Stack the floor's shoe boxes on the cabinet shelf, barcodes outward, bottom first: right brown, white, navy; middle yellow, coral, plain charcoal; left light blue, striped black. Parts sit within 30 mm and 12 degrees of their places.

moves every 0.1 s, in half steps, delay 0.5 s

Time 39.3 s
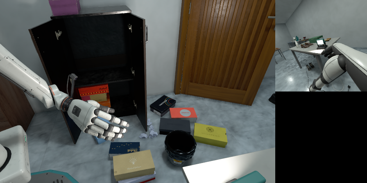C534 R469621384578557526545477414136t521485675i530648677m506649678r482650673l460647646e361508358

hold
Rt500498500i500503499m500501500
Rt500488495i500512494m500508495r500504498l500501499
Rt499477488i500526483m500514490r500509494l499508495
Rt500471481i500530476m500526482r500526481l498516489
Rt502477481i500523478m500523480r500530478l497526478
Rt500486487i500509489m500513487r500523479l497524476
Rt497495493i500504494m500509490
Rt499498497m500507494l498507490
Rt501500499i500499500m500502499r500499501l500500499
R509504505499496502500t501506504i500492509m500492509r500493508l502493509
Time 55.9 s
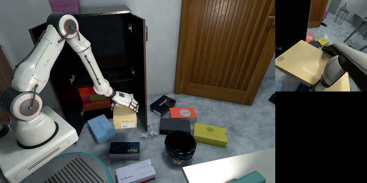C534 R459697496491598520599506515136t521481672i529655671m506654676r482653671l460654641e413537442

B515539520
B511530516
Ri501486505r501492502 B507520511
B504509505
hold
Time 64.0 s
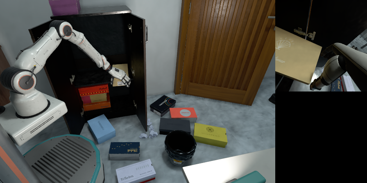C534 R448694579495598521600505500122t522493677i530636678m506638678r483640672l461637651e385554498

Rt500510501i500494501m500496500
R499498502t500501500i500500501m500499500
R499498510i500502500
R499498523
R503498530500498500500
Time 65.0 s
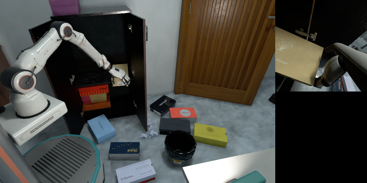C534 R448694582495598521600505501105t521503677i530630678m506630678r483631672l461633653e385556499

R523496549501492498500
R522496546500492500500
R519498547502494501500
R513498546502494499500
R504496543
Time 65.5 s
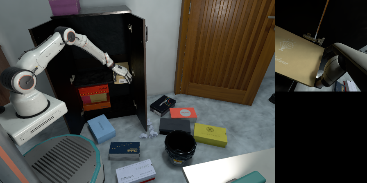C534 R452694594493598520600506507106t521503677i530630678m506630678r483631672l461633653e386564502

R501492538
R502490528i504510498
R508490509i505511498m502502500
R510486488i503511498m503503500
R513482470i502511498m504502500
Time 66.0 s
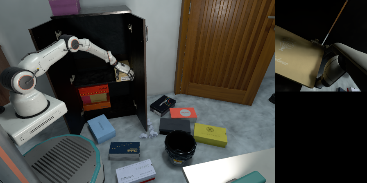C534 R456695606493598520599505512103t521502677i526623679m505629678r483631672l461633653e388576505

R517476449i500511498m505500500
R523472432i499511498
R524478420i498511497m501499500
R518482426i497509498m499499500
R509484436i497497501m498499500
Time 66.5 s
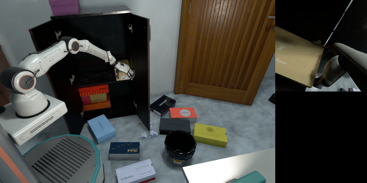C534 R455695608493598521599504512105t521503677i533626679m503631678r483631672l461633653e387580506

R507486448i498493502
R504490457
R503494468
R501496484i500499500
R500498492
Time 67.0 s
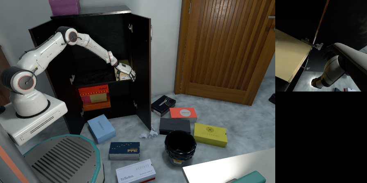C534 R460690591493598521599504514111t522503677i531638676m507631678r483631672l461633653e390563500

hold
hold
hold
R500512485498500501500t500495500i500505500m500506500r500506500l500504498
R501530469495500503500t500497500i500502500m500503500r500503500l500502499
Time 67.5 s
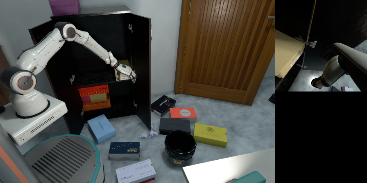C534 R461688584492598520599505514107t522503677i529631678m506630678r483631672l461633653e391556495

R500550452493500502500t500493500i500507500m500507500r500507500l499506497
R498560443491502503500t500490500i500511500m500510500r500510500l499509496
R495568434488502505500t500486499i500514499m500515500r500510500l499512494
R494570429488500505500t500485495i500514495m500516496r500516497l500513493
R491572426488500505500t500484492i500515492m500515493r500515494l499516490
R489568426488500505500t500486492i500511493m500512493r500512494l499513492
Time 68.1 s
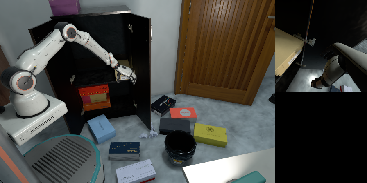C534 R461691580491598518599506514114t521499677i530634678m506634678r483635672l462633653e392557495

R486568423488500507500t500493495i500507495r500508495
R486566423488500507500i500503498l499506496
R484566420486500506500l499505496
R487560423488496507500
R508548431492486506500
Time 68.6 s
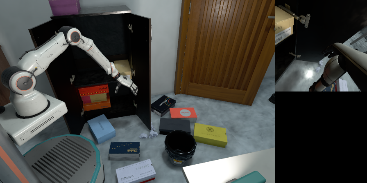C534 R460710562487599508599512512136t522478672i530654673m505655674r483655669l462648645e397563495

R534532448497476503500
R556510465500470500500
R566494476502466499500
R568486481505466497500
R559488484507470498500
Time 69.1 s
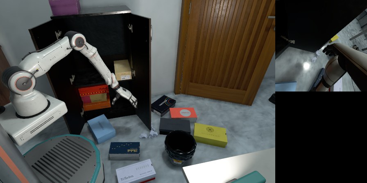C534 R456729540481598496597520512136t522472667i530662669m505662670r483663664l461657639e403570493

R521488515515484505500
R479488548525498514500
R462484566528502517500
R466480559528500517500
R496478526522490511500
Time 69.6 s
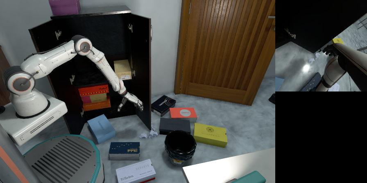C534 R470732530482598490590520539136t522472667i530662669m505662670r483663664l461656639e414573484

R531478488515476500500
R544478465512470495500
R544478457512468493500
R542478452511466493500
R537480444508466494500
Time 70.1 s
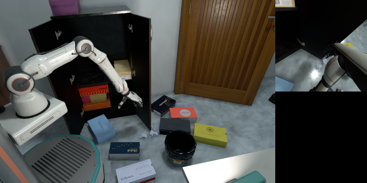C534 R466729541472596508584520550136t522472667i530662669m505662670r483663664l461656639e416574481

R533482437508468494500
R531482430508468494500
R527482423508466494500
R525482416506466493500
R521482408506466493500
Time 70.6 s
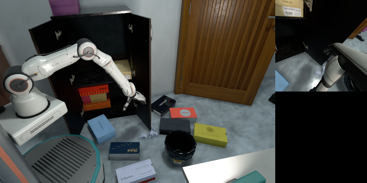C534 R477724533474596510566510574136t522472667i530662669m505662670r483663664l461656639e424575470

R517482403506466495500
R511482399505468497500
R506482395503470497500
R502484394502472499500
R498484395502474501500
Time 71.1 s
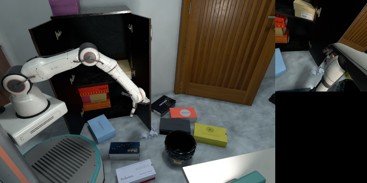C534 R485719513478597509539501592136t522472667i530662669m505662670r483663664l461656639e430576455

R496484394502474501500
R492484395502476501500
R487484396501478502500
R485484397501478502500
R484484399501480504500
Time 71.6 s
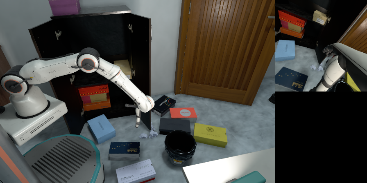C534 R489715485481598508509494599136t522472667i530662669m505662670r483663664l461657639e434578438

R482484407501484504500
R484484420501486504500
R486486435501488504500
R489492453499492504500
R491494466497496503500
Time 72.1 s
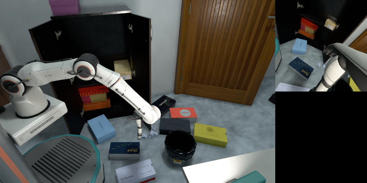C534 R486711456481598507486490599136t522472667i530662669m505662670r483663664l461657639e435579423

R493496483
R498498493499498502500
hold
hold
hold
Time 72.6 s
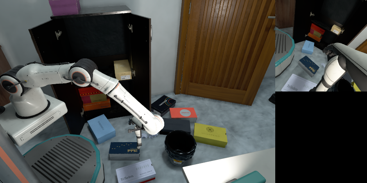C534 R482707435478597507474487596136t522472667i530662669m505662670r483663664l461657639e434581413

hold
R498504499e500506500
R498514499e498512501
R498522501e500522500
R499526502e500528500
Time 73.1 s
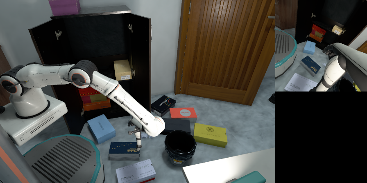C534 R481707433476597506473488596136t522472667i530662669m505662670r483663664l461657639e434582412

R500534500e500536500
R500540500e500540500
R498534499e500534500
R498528499e498528499
R500530500e498532499
R500536500e498538499
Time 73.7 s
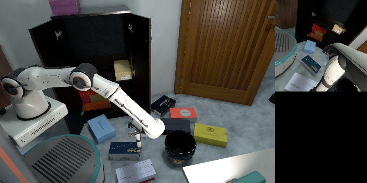C534 R481712433476597506473488596136t522472667i530662669m505662670r483663664l461657639e434586412

R500538500e498540499
R498540499e498540499
R498542501e499542502
R499540502e500542500
R500534500e498534501
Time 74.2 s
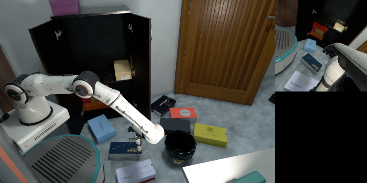C534 R481722432476597506473488596136t522472667i530662669m505662670r483663664l461657639e434596412

R500532500e498534499
R498538499e498538499
R498540499e498540499
R500540500e500542500
R500532500e498532501
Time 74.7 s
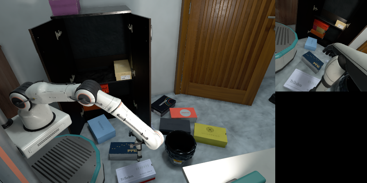C534 R481733433476597506473488596136t522472667i530662669m505662670r483663664l461657639e434608412

R500530500e498532499
R500534500e498536499
R498540499e500542500
R498540499e498538501
R500540500e499542502
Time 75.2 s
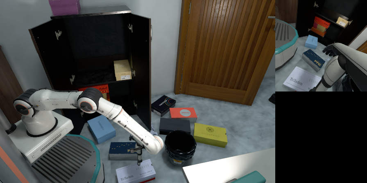C534 R481744433476597506473488596136t522472667i530662669m505662670r483663664l460657639e434618412

R500542500e499544502
R499540502e498540499
R500536500e499538502
R500538500e499540502
R498540499e500540500
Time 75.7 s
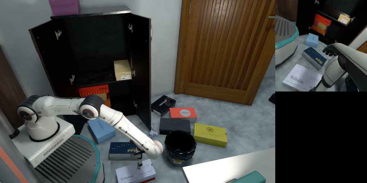C534 R481754432476597506473488596136t522472667i530662669m505662670r483663664l460657639e434629412

R500532500e498532501
R500532500e498534499
R500540500e498540501
R498542499e500542500
R500534500e499536502
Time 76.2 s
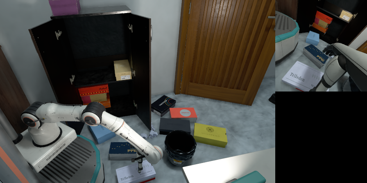C534 R481766433476597506473488596136t522472667i530662669m505662670r483663664l460657639e434640412

R500532500e498532501
R500536500e498536501
R500534500e498536499
R500526500e498530499
R500520500e498522501
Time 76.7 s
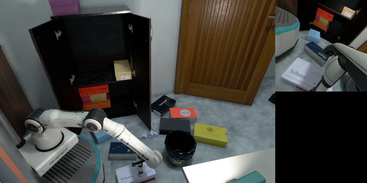C534 R481777432476597506473488596136t522472667i530662669m505662670r483663664l460657639e434651412

R500514500e498514501
hold
hold
hold
hold
